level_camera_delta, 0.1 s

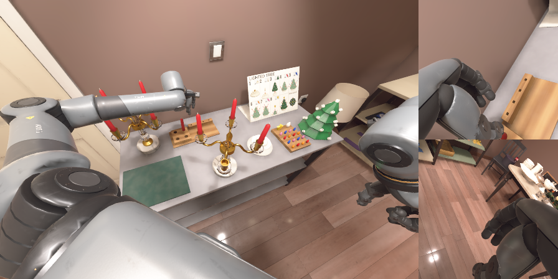R 389 344 85, 5 100 -2, 85 -5 -53, 37, tips 16 20 123, 26 73 124, 6 74 125, -13 41 66. L -97 449 581, 1 100 2, -15 2 -99, 33, tips 17 -22 124, 26 -72 124, 6 -72 124, -13 -41 66. Base. Head 24 50. Camera 684, 0 77 64, 100 0 0

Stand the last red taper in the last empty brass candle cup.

R500500500t500499500i500500500m500500500r500500499 L472523516500481500499t500500500i500500500m500500500r500500500 B500500500 E499500
